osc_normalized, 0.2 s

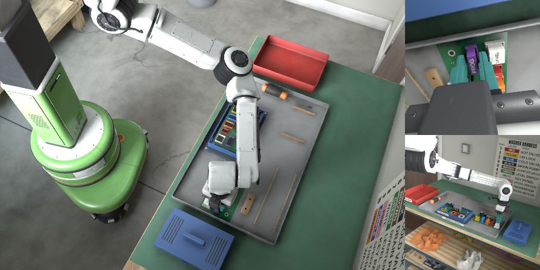R 713 -329 34, 0 1 -100, -98 22 0, 21. Base. Camera 770 -750 1187, -13 49 -86, 97 24 -1

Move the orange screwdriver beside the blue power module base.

[0.023, 0.067, 0.140, 0.000, 0.000, 0.048, 0.55, 0.000, 0.000, 0.000]
